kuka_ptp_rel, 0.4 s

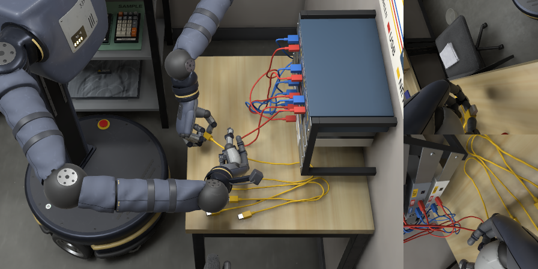R joints 79 37 -94 67 -30 64 -124, 574 -64 130, -46 89 6, 41 26 -88, 15, tips 15 26 124, 15 68 125, 7 44 75, -10 40 66, -21 39 60. L joints 89 16 -101 108 58 -59 -31, 501 -55 66, 72 14 -68, 31 81 50, 4, tips 18 -33 106, 18 -59 108, 7 -44 63, -10 -41 56, -22 -41 51. Torso joints 647. Camera 886 -827 1394, -26 49 -84, 90 43 -3

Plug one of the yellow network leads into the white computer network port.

R: PTP_REL {A1 1.46, A2 -4.04, A3 0.16, A4 -4.08, A5 -5.75, A6 6.66, A7 -10.81}
R: GRIP(14.7)
L: PTP_REL {A1 5.18, A2 -0.86, A3 -2.88, A4 0.11, A5 5.78, A6 -2.47, A7 -15.47}
L: GRIP(0.0)
L: SET_middle({middle_x 0.0, middle_y -1.0, middle_z 0.1})
L: SET_ring({ring_x 0.4, ring_y -1.7, ring_z -0.7})
